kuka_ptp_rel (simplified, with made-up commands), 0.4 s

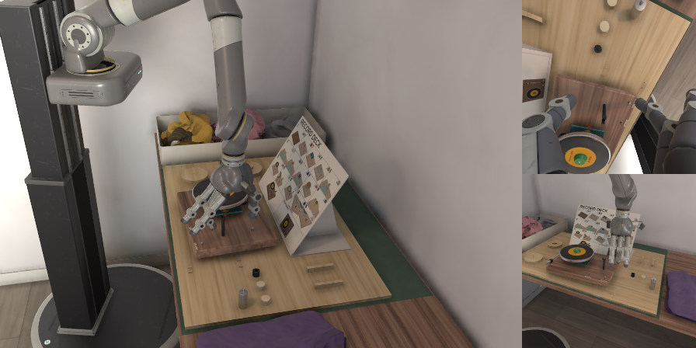R joints 4 59 -30 108 46 34 66, 490 -252 160, -2 -3 -100, -84 -55 3, 103, tips 0 -69 176, 30 125 157, 0 57 178, -30 125 157. Torso joints 967. Base. Camera 602 -1379 959, -3 87 -50, 100 5 3

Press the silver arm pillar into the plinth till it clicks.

PTP_REL {A1 3.71, A2 5.28, A3 -2.75, A4 -8.91, A5 -3.07, A6 6.13, A7 2.60}
GRIP(71.6)
SET_thumb({thumb_x 0.0, thumb_y 10.3, thumb_z 0.0})
SET_middle({middle_x 0.0, middle_y -14.9, middle_z -0.1})
